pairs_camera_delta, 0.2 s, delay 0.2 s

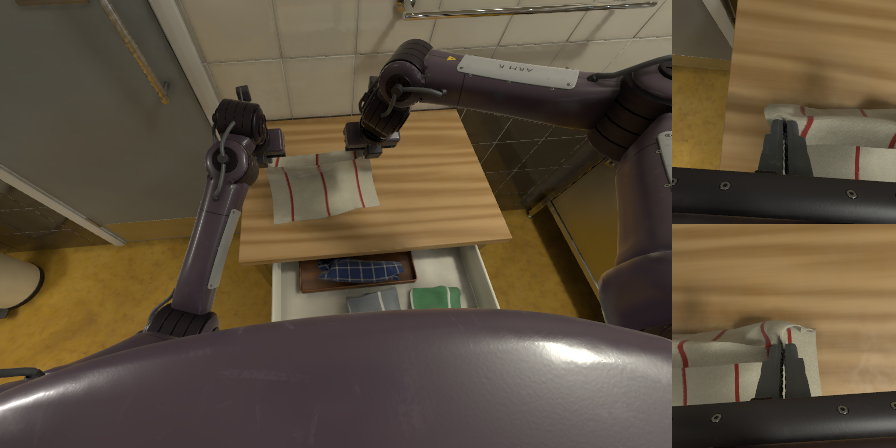R 65 -182 687, -10 7 99, 99 -11 11, 2. L -169 -159 675, -4 6 100, 99 -10 5, 2. Base. Camera 786, 0 -47 -88

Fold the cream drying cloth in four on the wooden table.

R: position x=-1 y=-2 z=+9 rotation rx=-0.8 ry=+0.0 rz=+0.0 grip=+1 | L: position x=-1 y=-2 z=+8 rotation rx=-0.9 ry=+0.0 rz=+0.0 grip=+1 | base forward=+0 left=+0 turn_left=+0.0
